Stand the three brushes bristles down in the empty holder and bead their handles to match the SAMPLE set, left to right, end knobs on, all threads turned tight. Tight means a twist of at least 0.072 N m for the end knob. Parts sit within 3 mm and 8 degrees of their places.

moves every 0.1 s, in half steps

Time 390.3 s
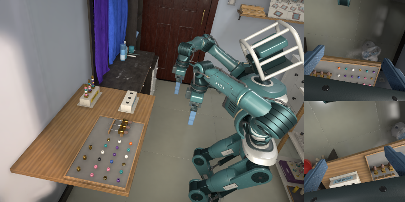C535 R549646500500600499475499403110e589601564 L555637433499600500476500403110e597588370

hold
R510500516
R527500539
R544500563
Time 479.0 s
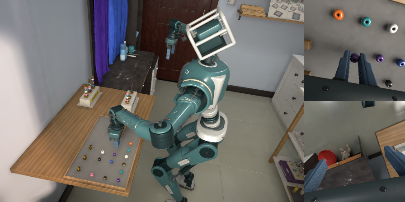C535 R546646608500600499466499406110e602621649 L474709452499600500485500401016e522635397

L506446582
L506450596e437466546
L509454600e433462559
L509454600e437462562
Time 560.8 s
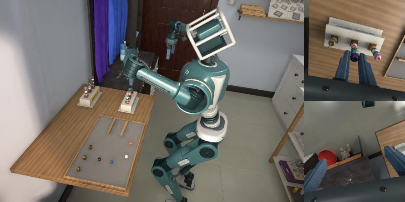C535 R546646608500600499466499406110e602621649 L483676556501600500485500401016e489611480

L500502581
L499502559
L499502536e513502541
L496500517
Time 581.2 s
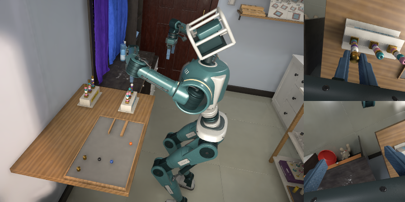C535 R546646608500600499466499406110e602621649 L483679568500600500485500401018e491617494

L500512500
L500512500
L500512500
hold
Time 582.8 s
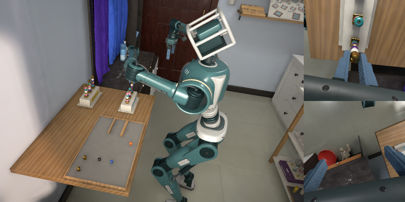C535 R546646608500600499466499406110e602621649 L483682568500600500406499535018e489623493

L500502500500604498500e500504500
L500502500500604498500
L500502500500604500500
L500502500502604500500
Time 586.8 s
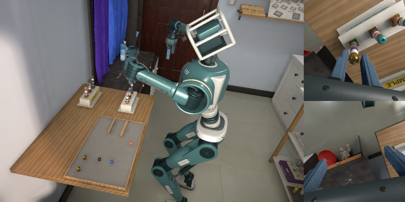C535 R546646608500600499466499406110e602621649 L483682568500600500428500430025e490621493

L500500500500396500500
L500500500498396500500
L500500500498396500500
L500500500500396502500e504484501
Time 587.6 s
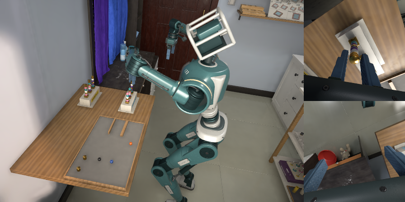C535 R546646608500600499466499406110e602621649 L483682568500600500569500427025e492615494

L500498500500396500500
L500500502500396500500e508480503
L500500500498420500500
L500500500500462500500
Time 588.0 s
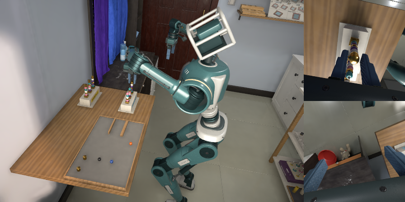C535 R546646608500600499466499406110e602621649 L483682568501600500599499484025e493612495

L500500500500490500500
hold
L500500500500502500494
hold
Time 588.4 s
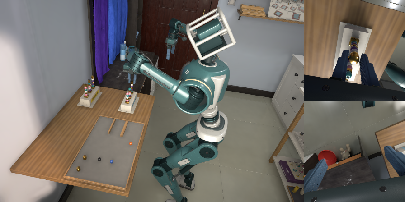C535 R546646608500600499466499406110e602621649 L483682568501600500599499485019e493612495

L500500500500500500500
L500500500500500500494
hold
L500500500500500500494
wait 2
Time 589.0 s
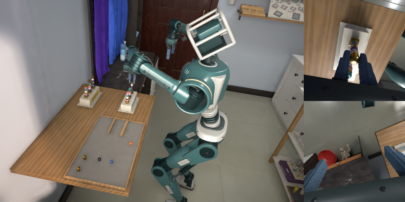C535 R546646608500600499466499406110e602621649 L483682568501600500599499485018e493612495

L500500500500544500500
L500500500500586500500
L500500500502602500500
L500500500502604500500e493512495
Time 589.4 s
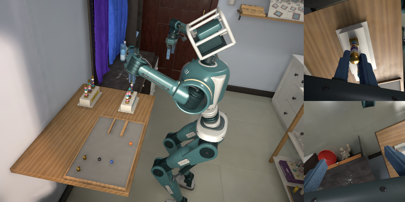C535 R546646608500600499466499406110e602621649 L483682568500600500572500431018e492615494

L500500500500604500500
L500500500500604500500
L500500500500604498500e496514499
L500500500500604498500
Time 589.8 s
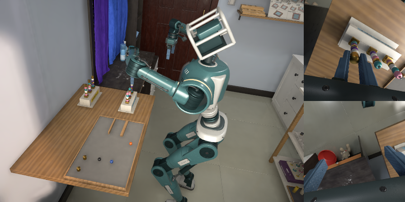C535 R546646608500600499466499406110e602621649 L483682568500600500503500400018e491617494

L502500500500604498500
L500500500502604500500e496510497
L500500500502604500500
L500500500500604500500
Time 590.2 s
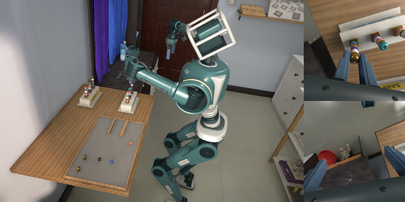C535 R546646608500600499466499406110e602621649 L483682568500600500431500427018e490620493

L500500500500604500500e498508500
L500500500500604498500
L502500500500604498500
L502500502502604500500e498506500
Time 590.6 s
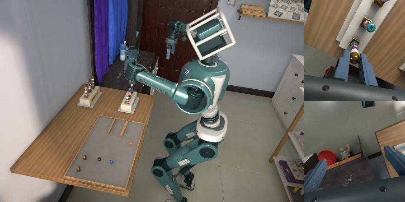C535 R546646608500600499466499406110e602621649 L483682568500600500400500497018e489623493

L500500502502604500500
L500498500500604500500
L500500500500604498500e500506500
L500500500500604498500
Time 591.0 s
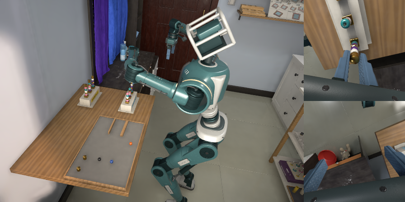C535 R546646608500600499466499406110e602621649 L483682568500600500427500568018e489624493

L500500500500604500500
L500500500500604500500
L500500500502604500500e498504498
L500500500502604500500
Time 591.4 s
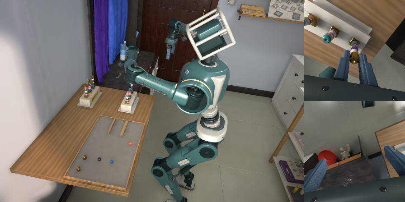C535 R546646608500600499466499406110e602621649 L483682568500600500496500600018e489626493

L500500500500604500500
L500500500500604500500e500504500
L500500500500604498500
L500498500502604498500
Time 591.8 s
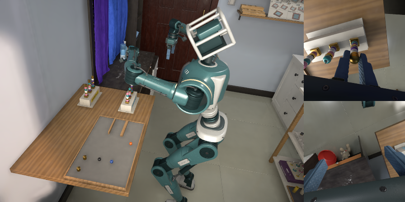C535 R546646608500600499466499406110e602621649 L483682568500600500568500574018e489627493

L500500500502604500500e498506498
L502500500502596500500
L502500500500560500500
L500500500
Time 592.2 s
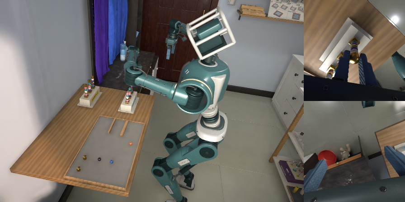C535 R546646608500600499466499406110e602620649 L483682568500600500596500527018e488629493

L500500500500504498500
hold
L500500500500500500500
L500500500500500500510
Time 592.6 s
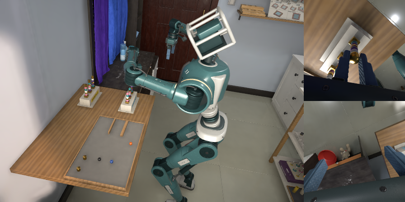C535 R546646608500600499466499406110e602620649 L483682568500600500597500526018e488629493

L500500500500500500507
hold
hold
L500500500500492500500
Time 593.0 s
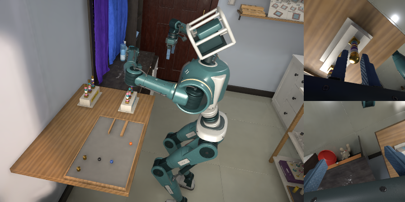C535 R546646608500600499466499406110e602620649 L483682568500600500596500527025e488629493

L500500500500456500500e502490498
L500500500500418500500
L500498500498400500500
L500498500498396500500
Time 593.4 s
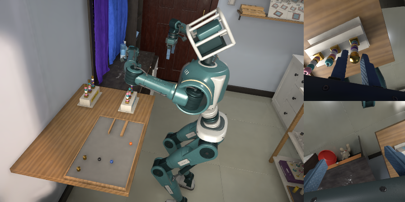C535 R546646608500600499466499406110e601621649 L483682568501600500564500577025e489628493

L500500500500396502500e500490498
L500500500500396502500
L500500500500396500500
L500502500498396500500e502494502
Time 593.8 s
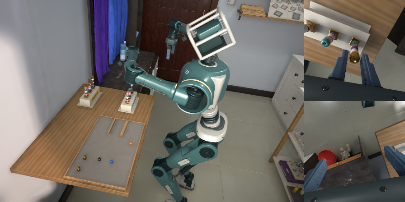C535 R546646608500600499466499406110e602621649 L483682568500600501491499600025e489626493

L500500500498396500500
L500500500500396500500
L500500500500396500500e502488498
L500500500500396500500
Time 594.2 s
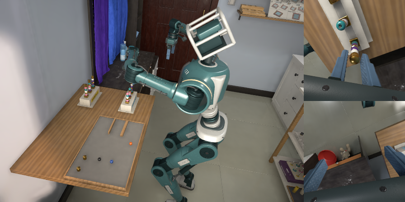C535 R546646608500600499466499406110e602621649 L483682568500600501424500564025e489625493

L500498500498396500500
L500500500498396500500
L500500500498396502500e502490504
L500502500500396502500
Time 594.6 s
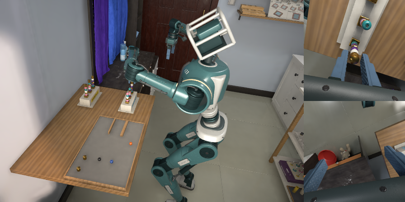C535 R546646608500600499466499406110e602621649 L483682568499600500400499492025e489623493

L500500500500396500500e502488502
L500500500500396500500
L500500500500398500500
L502500500500398500500e504486500
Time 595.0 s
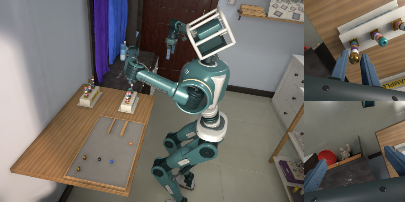C535 R546646608500600499466499406110e602620649 L483682568500600500435500424025e490621493

L500500500500396500500
L500500500498396500500
L500500500498396500500e505488505
L498500500500396502500
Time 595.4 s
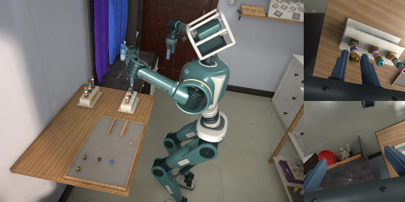C535 R546646608500600499466499406110e602621649 L483682568500600500507500400025e491618494

L500498500500396502500
L500500498500396500500e506482501
L500500500500396500500
L500500500500396500500
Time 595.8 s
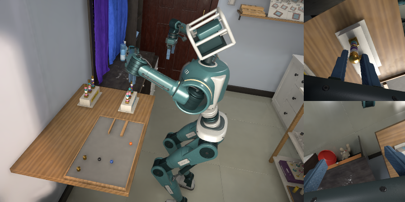C535 R546646608500600499466499406110e602621649 L483682568500600500575500434025e492615494

L500500500500396500500
L500500500498404500500e509482505
L500500500498440500500
L500500500500478500500
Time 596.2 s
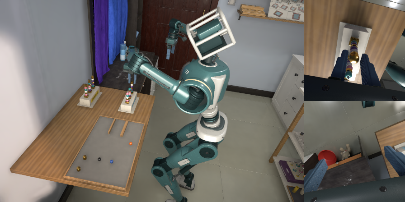C535 R546646608500600499466499406110e602621649 L483682568501600500599499485025e493612495

hold
L500500500500500500494
hold
L500500500500500500494
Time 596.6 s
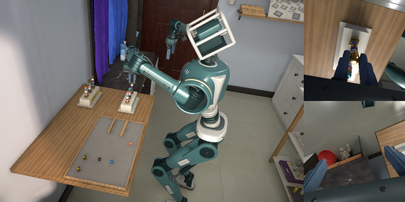C535 R546646608500600499466499406110e602621649 L483682568501600500599499485019e493612495

L500500500500500500494
hold
L500500500500502500494
hold
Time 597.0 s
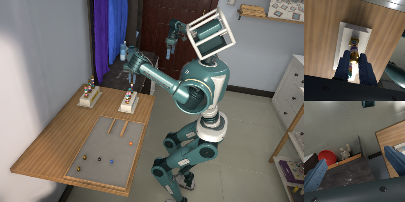C535 R546646608500600499466499406110e602621649 L483682568501600500599499485018e493612495

hold
L500500500500542500500
L500500500502586500500
L500500500502602500500e493514495
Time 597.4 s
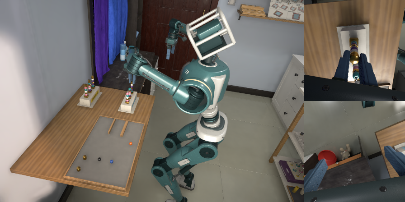C535 R546646608500600499466499406110e602621649 L483682568500600500584500446018e492614494

L500500500500604500500
L500500500500604500500
L500500500500604498500e496512499
L500500500500604498500
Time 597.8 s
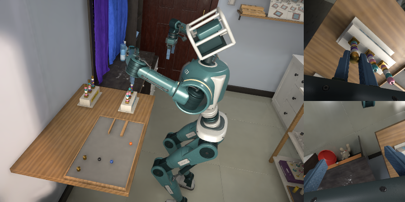C535 R546646608500600499466499406110e602621649 L483682568500600500522500402018e491617494

L502500500502604500500
L500500500502604500500e496510497
L500500500500604500500
L500500502500604500500
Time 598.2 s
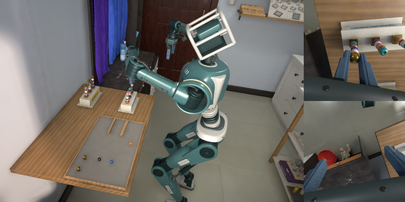C535 R546646608500600499466499406110e602621649 L483682568499600500447500415018e490620493

L500500502500604498500e498512498
L500500500500604498500
L502500500502604500500e498504496
L500500500502604500500
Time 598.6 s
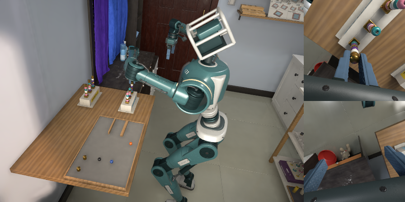C535 R546646608500600499466499406110e602621649 L483682568499600500403500477018e490622493

L500498500500604498500
L500498500500604498500
L502500500500604500500e498508502
L500500500500604500500
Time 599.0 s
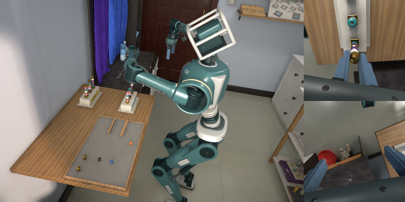C535 R546646608500600499466499406110e602621649 L483682568500600500415500552018e489624493

L500500500500604498500e500504500
L500500500500604498500
L500500500502604500500
L500500500502604500500e498506500
